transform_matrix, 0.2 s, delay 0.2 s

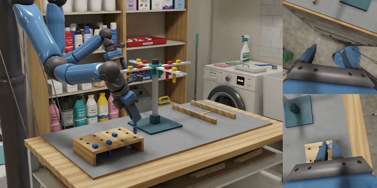R 615 -432 153, 35 35 -87, 71 -70 0, 19. L 422 196 197, 36 -16 -92, -60 -80 -9, 84. Base. Camera 843 -1802 612, -14 96 -26, 99 15 0
right matrix: 0.609 0.712 0.351 0.615 0.618 -0.703 0.354 -0.432 0.498 0.001 -0.867 0.153; gripper: 0.019
left matrix: 0.718 -0.597 0.357 0.422 -0.582 -0.797 -0.161 0.196 0.381 -0.092 -0.920 0.197; gripper: 0.084
base: 0.000 0.000 0.000

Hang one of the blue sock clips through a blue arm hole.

right matrix: 0.608 0.713 0.349 0.635 0.617 -0.701 0.357 -0.412 0.499 -0.002 -0.867 0.224; gripper: 0.009
left matrix: 0.718 -0.597 0.357 0.422 -0.582 -0.797 -0.162 0.196 0.381 -0.092 -0.920 0.197
